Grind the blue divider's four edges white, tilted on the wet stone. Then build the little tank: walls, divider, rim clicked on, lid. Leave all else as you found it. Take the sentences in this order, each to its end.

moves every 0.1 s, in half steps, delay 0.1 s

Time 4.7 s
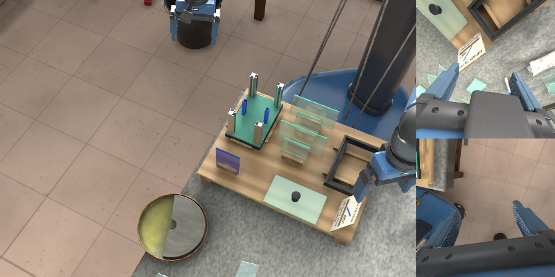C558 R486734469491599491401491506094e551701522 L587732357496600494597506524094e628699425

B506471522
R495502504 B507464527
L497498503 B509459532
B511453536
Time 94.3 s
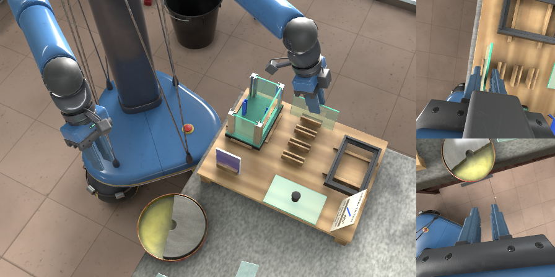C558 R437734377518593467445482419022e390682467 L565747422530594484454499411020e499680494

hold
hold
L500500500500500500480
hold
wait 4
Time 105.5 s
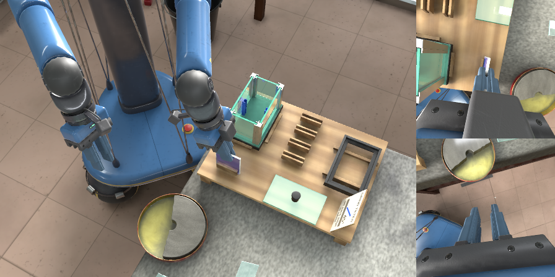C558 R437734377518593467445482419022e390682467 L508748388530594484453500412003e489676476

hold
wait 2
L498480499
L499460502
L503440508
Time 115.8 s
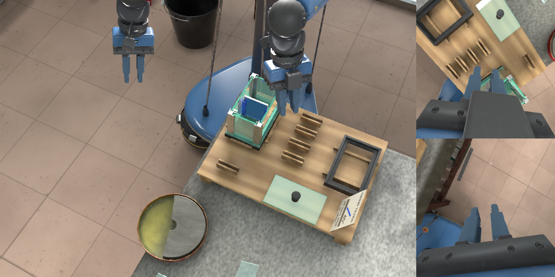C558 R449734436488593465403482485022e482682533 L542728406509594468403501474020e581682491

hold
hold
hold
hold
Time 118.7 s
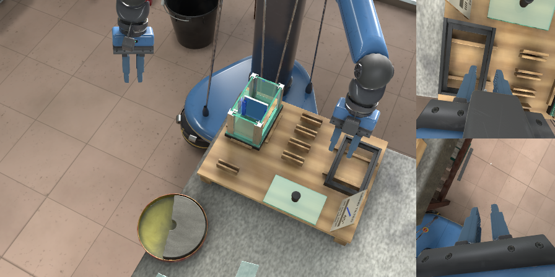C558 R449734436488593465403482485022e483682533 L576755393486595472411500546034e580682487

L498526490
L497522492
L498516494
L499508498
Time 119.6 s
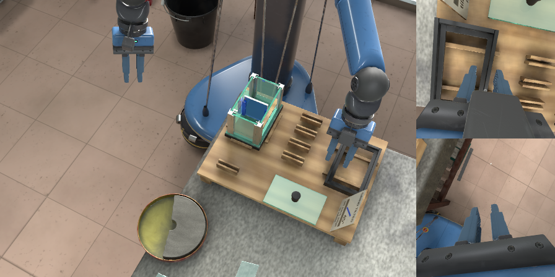C558 R449734436488593465403482485022e483682533 L575759391485595472411500546034e580682484

L511468524
L513480531502500499500
L509504518
L501524502
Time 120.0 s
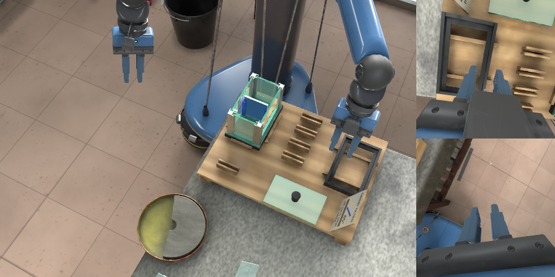C558 R449734437488593465403482485022e483682533 L578755396485595473411500546034e580682490

L497530492
L497526492
L499514496
hold
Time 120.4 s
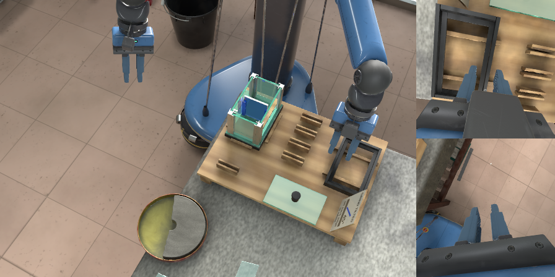C558 R449734436488593465403482485022e483682533 L577761395485595473411499546034e580682487

hold
hold
hold
L501482504
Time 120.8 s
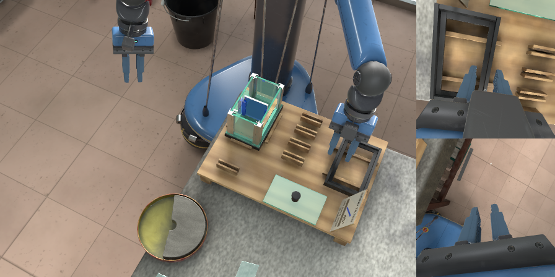C558 R449734437488593465403482485022e483682533 L577761395485595473411500546034e580682487

L502466506
L498468494497498499500
L492482484
L489504481
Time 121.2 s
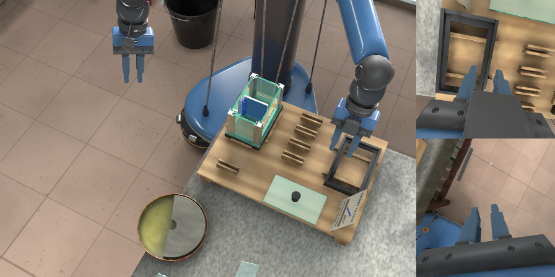C558 R449734436488593465403482485022e483682533 L577755394486595472411501546034e580682488

L490524484
L495528487
L497522492
L497512497
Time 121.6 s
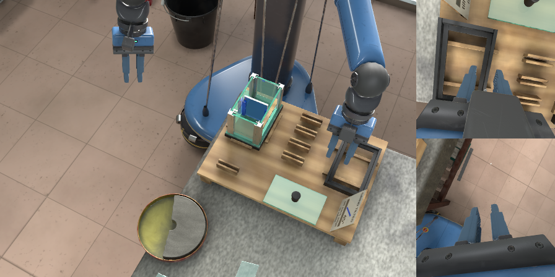C558 R449734436488593465403482485022e483682533 L575760391486595472411500546034e580682484

hold
hold
hold
L501500502500500500466
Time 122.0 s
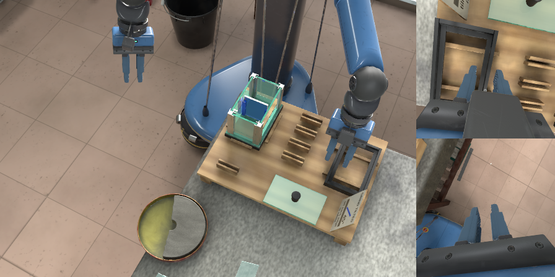C558 R449734437488593465403482485022e483682533 L575760391486595472411501546034e580682484

hold
hold
hold
hold
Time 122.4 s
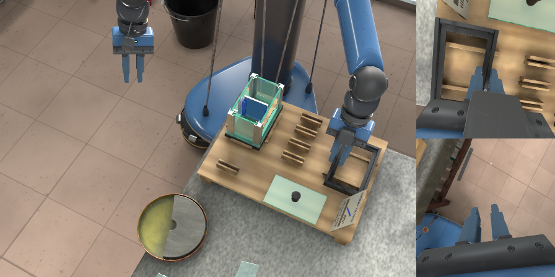C558 R449734436488593465403482485022e483682533 L575760391486595472411501546014e580682484

hold
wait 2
L496478501
L488456507
L476434515
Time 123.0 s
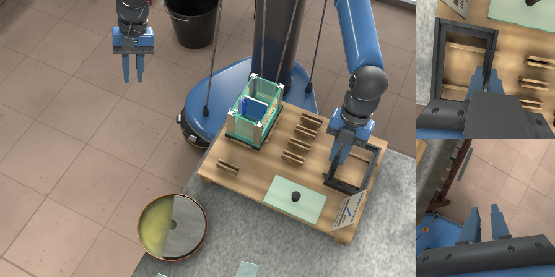C558 R449734436488593465403482485022e483682533 L574756391486595472411501546014e580682486

L465420526501502502500
L459414528
L453418530
L443432536
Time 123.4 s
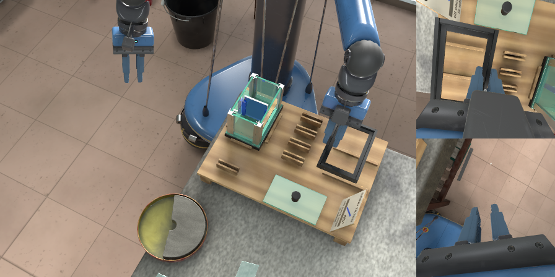C558 R449734437488593465403482485022e483682533 L566740396486595472411500546014e580682493

L431450544
L423468551
L417482553
L415492554501502502500
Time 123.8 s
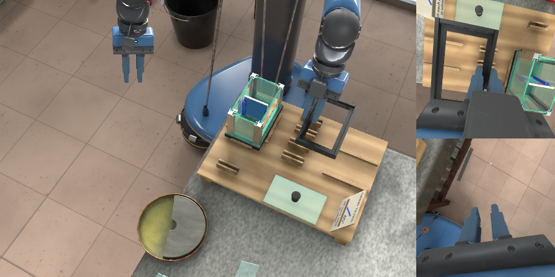C558 R449734436488593465403482485022e483682533 L551730406486595472411500546014e584682499

L415498554
L415504554
L415508552
L418514551501502502500
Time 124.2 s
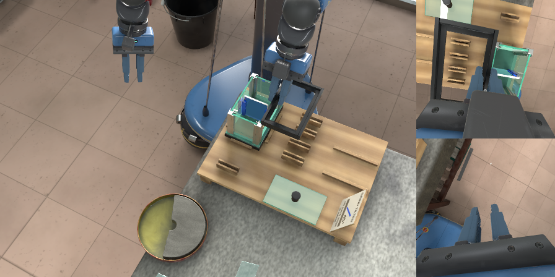C558 R449734436488593465403482485022e483682533 L532730418485595472412500547014e587681499

L426516548
L445514535
L465508521
L484504510
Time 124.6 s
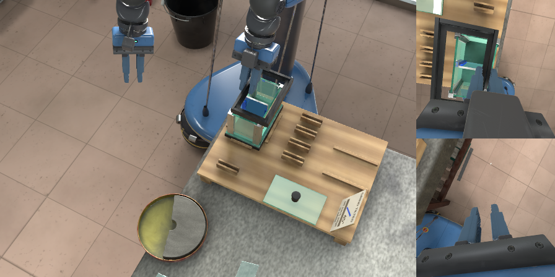C558 R449734436488593465403482485022e483682533 L518733427485595472412500547014e587682496

hold
L500500500
L500500500
L500502500
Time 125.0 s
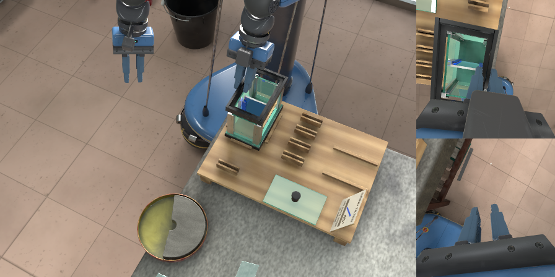C558 R449734436488593465403482485022e483682533 L517733428484595472412499547014e587682496

L497508499499500498500
L497516499
L500518500499500498500
L500514500
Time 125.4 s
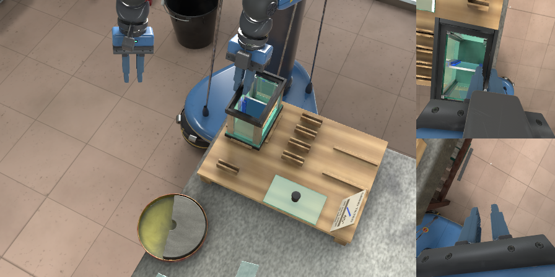C558 R449734436488593465403482485022e483682533 L517736428486595472412501547014e587682495

L500512500
L500510500
L499508498
L499508498
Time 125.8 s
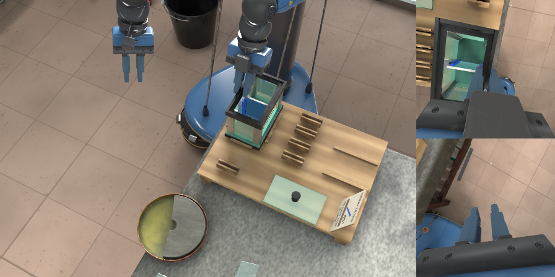C558 R449734437488593465403482485022e483682533 L517739428486595472412501547014e587682495

hold
hold
L499502498500500500540
L499502498500500500540
L499502498500500500540
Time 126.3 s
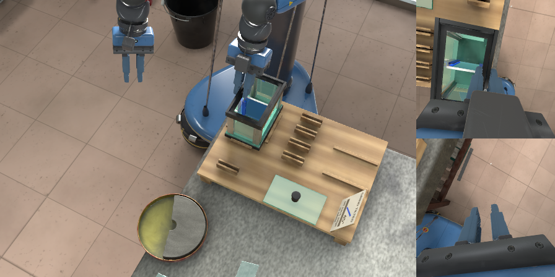C558 R449734437488593465403482485022e483682533 L517739428486595472412501547015e587682495

L499502498500500500540
L499500498500500500540
L500500500500500500538
hold
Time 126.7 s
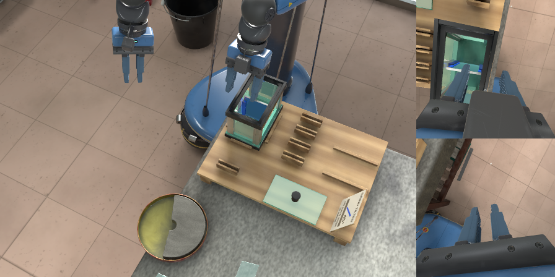C558 R449734436488593465403482485022e483682533 L517739428486595472412501547078e587682495

hold
L502496499
L505484496
L511472490
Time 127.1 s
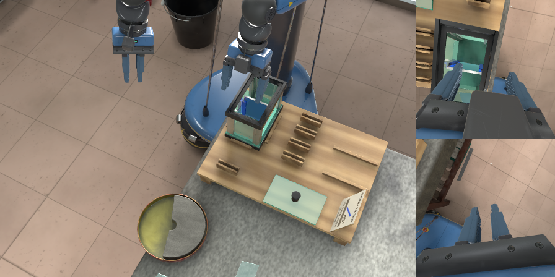C558 R449734436488593465403482485022e483682533 L517738427486595472412501547082e587682495

L525472476
L537480467
L531496474
L519512482
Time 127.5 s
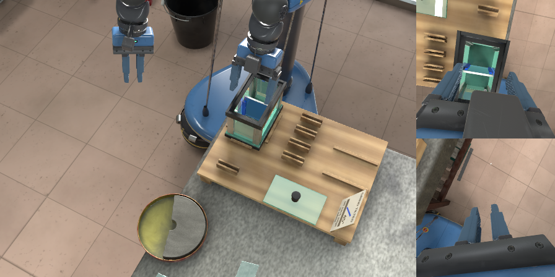C558 R449734436488593465403482485022e483682533 L523734422486595472412501547082e586682496

L508518493
L501516497500500500500
L501522497
L501528497
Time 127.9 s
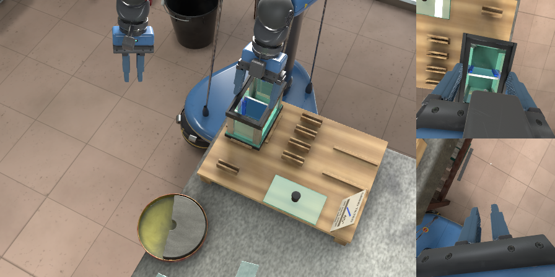C558 R449733437488593464403481485022e483681533 L524735421485595472412500547082e586682496

L501530497
hold
hold
L501510497
